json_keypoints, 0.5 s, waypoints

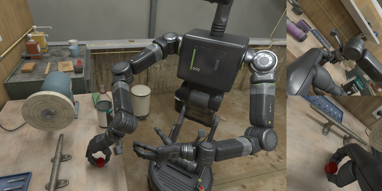R 618 -217 906, 0 0 -100, 57 -82 0, 27, tips 15 24 124, 24 66 126, 6 66 125, -10 40 58, -21 40 53. L 494 -76 1020, -21 -98 0, -98 21 0, 96, tips 15 12 123, 21 -106 124, 4 -106 125, -13 -107 122, -28 -104 102. Camera 917 142 1535, -72 -41 -56, -52 85 4
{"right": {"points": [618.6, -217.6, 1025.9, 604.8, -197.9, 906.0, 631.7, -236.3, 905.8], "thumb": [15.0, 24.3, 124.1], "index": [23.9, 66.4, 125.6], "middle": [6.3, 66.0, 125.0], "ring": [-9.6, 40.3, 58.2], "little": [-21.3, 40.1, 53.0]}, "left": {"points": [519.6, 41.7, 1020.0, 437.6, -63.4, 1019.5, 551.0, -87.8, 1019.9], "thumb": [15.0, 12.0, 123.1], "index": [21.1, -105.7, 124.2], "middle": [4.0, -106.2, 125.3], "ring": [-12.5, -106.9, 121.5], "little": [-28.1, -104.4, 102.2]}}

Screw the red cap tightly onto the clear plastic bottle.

{"right": {"points": [650.3, -192.4, 1121.1, 638.3, -182.4, 1001.0, 662.9, -202.6, 1001.1], "thumb": [17.5, 49.9, 116.2], "index": [21.9, 52.4, 121.6], "middle": [5.4, 55.0, 121.0], "ring": [-10.6, 42.0, 56.1], "little": [-21.1, 40.5, 52.3]}, "left": {"points": [502.6, -41.1, 1014.7, 420.6, -146.2, 1014.0, 534.0, -170.7, 1014.5]}}
